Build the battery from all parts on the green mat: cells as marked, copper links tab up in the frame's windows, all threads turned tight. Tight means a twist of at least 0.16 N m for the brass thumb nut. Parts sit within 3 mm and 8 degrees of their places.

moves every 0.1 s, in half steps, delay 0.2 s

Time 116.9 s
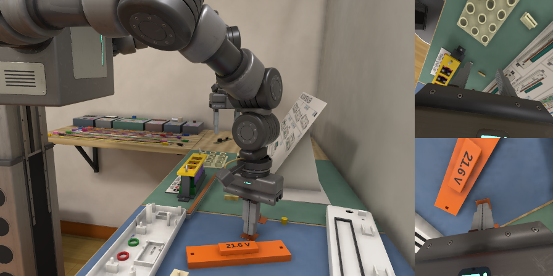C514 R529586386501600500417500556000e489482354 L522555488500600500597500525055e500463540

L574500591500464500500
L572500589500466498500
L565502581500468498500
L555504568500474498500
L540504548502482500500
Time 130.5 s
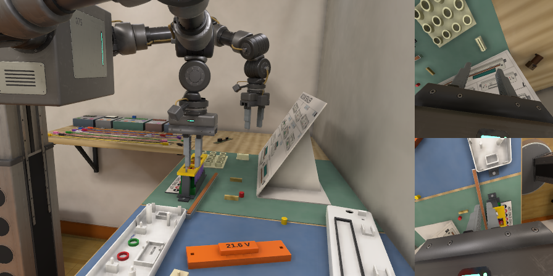C514 R496562418500600500402500519013e492465364 L548556520500600500578500563055e499467550

R501500372e434500395
R501500372498502500500
R501500372
R501498374498504500500
R501500372
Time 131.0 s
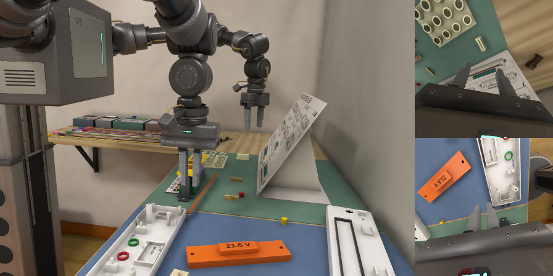C514 R496562388500600501402500521013e477464338 L548556520500600500578500563055e499467550

R503500372e421508429
R503500370500502500500e421504437
R501500372e428504449
R501500374498504500500
R501502374
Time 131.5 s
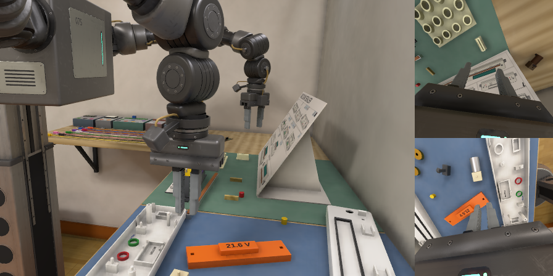C514 R497562355500600501403500524013e455466317 L548556520500600500578500563055e499467550

R503510374
R501524378500502500500e461532476
R502546394e473540481
R501570414e488552488
R502576446
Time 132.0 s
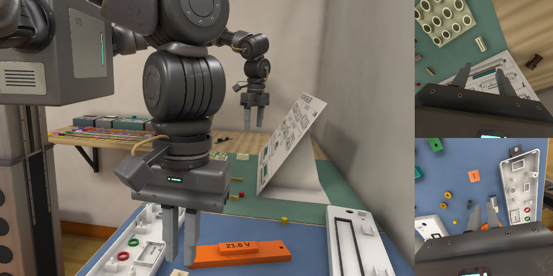C514 R498565325500600501403499526013e444472310 L548556520500600500578500563055e499467550

R501566474
R504540492498500498500
R500520500
hold
hold
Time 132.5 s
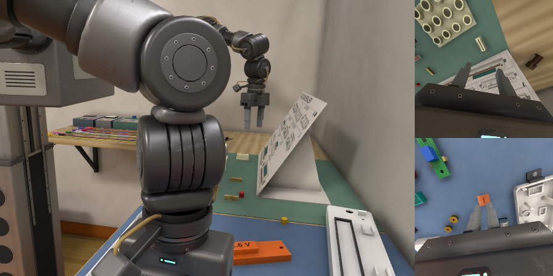C514 R498579315499600501403499526013e445479310 L548556520500600500578500563055e499467550

hold
R500510502500502500500
R500520502
R500530502
R500530500
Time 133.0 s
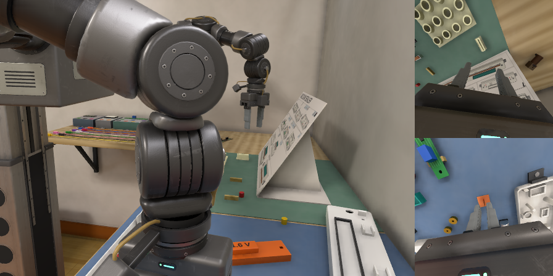C514 R498580316500600500403500526013e445480310 L548556520500600500578500563055e499467550

R500524500
R500514500500500500487
R500506502
R500502502
hold
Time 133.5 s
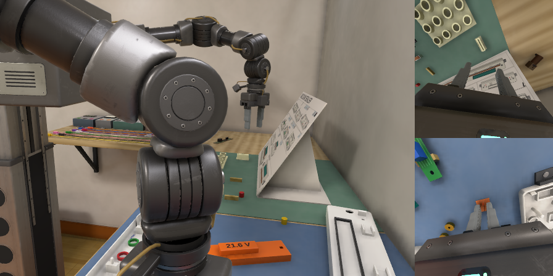C514 R498586316500600500404500527009e447483311 L548556520500600500578500563055e499467550

hold
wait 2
R500482500
R500460502
R500426508
R499404518
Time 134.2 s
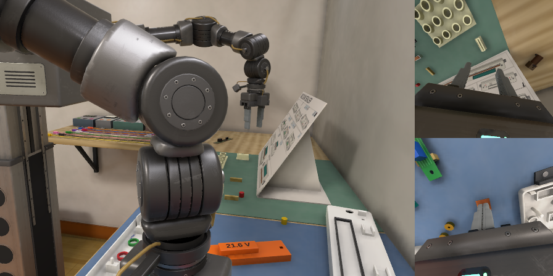C514 R498584316500600500404500527000e447482311 L548556520500600500578500563055e499467550

R498394540e484452495
R497400564e494454500
R496424590500498500500e508460508
R496448610
R497474622500496502500
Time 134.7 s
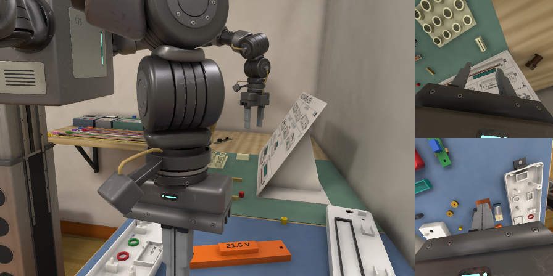C514 R497561327501600500404501526000e443472309 L548556520500600500578500563055e499467550

R497490628
R497500630500496502500
R495502630
R495500630502496500500e574490553
R495500628e576486561
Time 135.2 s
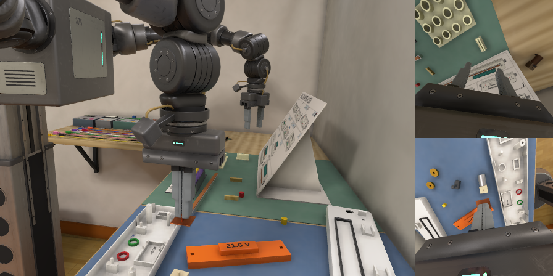C514 R497558353500600499403500524000e452469315 L548556520500600500578500563055e499467550

R495500628e581486573
R495500628502498500500e581486583
R495500630502496500500e582474597
R497500628e578474605
R495498628
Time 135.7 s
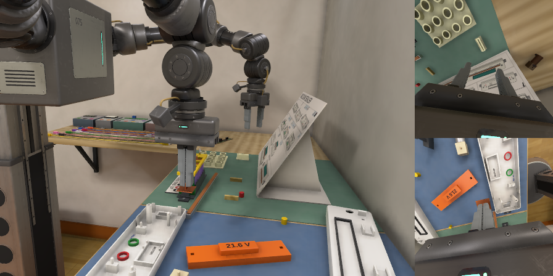C514 R495558383500600500403500522000e471466330 L548556520500600500578500563055e499467550

R495498626500498500500
R495500628500496500500
R497500628
R497500626502496500500e543498620
R495502626
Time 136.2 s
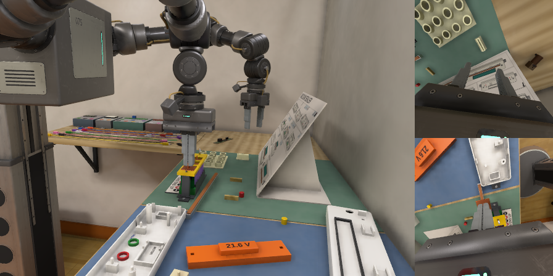C514 R494558413500600499402500520000e488463356 L548556520500600500578500563055e499467550

R495518614
R496534600500498500500
R499542566
R499540532
R498526508
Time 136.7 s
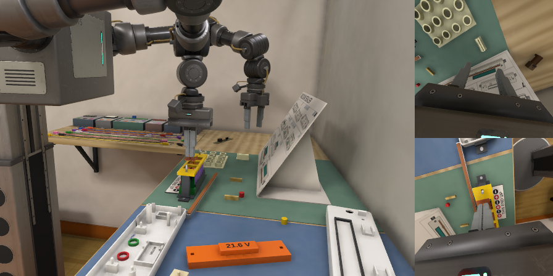C514 R493562440500600499402500518000e496466384 L548556520500600500578500563055e499467550

hold
hold
hold
hold
R502504498
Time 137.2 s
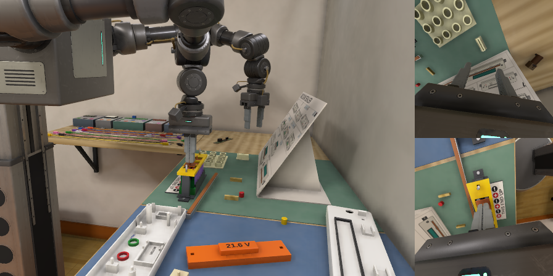C514 R493567442500600500402500518000e498470389 L548556520500600500578500563055e499467550

R502510496502500500500
R502512496
R500512498
R500512500
R500512500
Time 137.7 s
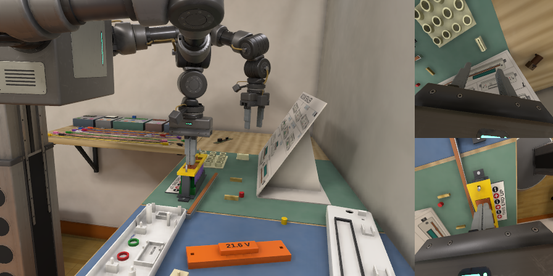C514 R494568442500600501402500518000e498472388 L548556520500600500578500563055e499467550

R500508500
hold
hold
R500500500500500500513
hold
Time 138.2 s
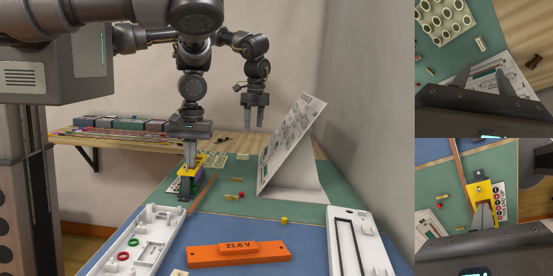C514 R494570442500600501402500518000e498473388 L548556520500600500578500563055e499467550

R500500500
hold
hold
hold
R500490498500498500500
R502472496500496500500
